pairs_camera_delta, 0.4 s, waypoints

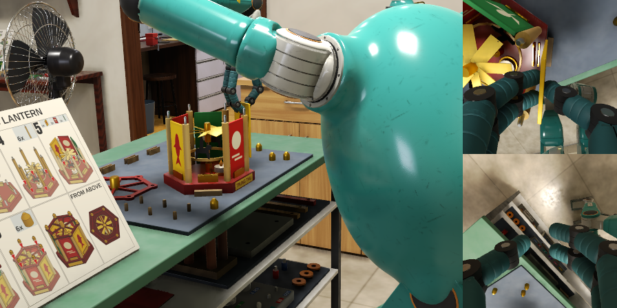R 436 -247 1634, 4 97 25, 43 21 -88, 18, tips 0 -18 145, 12 17 146, -12 17 147. L 24 -111 1465, -4 98 21, 86 -7 51, 0, tips 0 11 145, 12 -6 147, -12 -6 146. Base. Camera 445, -4 -97 -26

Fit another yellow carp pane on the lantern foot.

R: position x=+0 y=+0 z=+0 grip=-1 thumb thumb_x=+0 thumb_y=+0 thumb_z=+0 index index_x=+0 index_y=+0 index_z=+0 middle middle_x=+0 middle_y=-1 middle_z=+0 | L: position x=-6 y=+2 z=-3 rotation rx=+0.8 ry=+0.1 rz=-0.4 thumb thumb_x=+0 thumb_y=-9 thumb_z=-4 index index_x=+0 index_y=+7 index_z=-3 middle middle_x=+0 middle_y=+7 middle_z=-3 | base forward=+0 left=+0 turn_left=+0.0
